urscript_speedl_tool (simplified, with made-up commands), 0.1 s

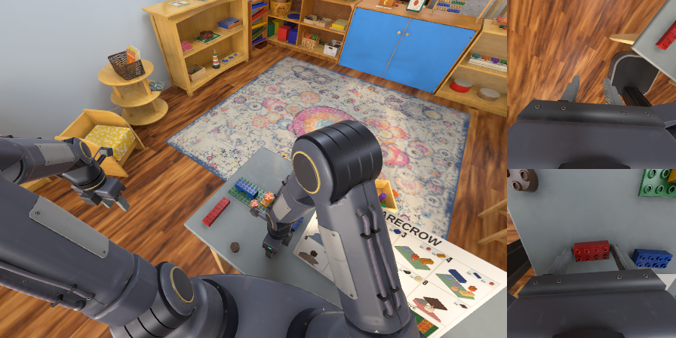R 76 748 261, 0 100 0, 52 0 86, 77. L -414 581 322, 0 100 0, 98 0 -19, 45. Base. Camera 768, 0 78 62, 100 0 0

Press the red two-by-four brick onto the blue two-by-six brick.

right: speedl(in_tool([0.000, 0.000, 0.000, 0.00, 0.00, 0.00]), a=5)
right: rq_move(143)
left: speedl(in_tool([0.000, 0.000, 0.000, 0.00, 0.00, 0.00]), a=5)
left: rq_move(152)
set_base([0.000, 0.000, 0.00])
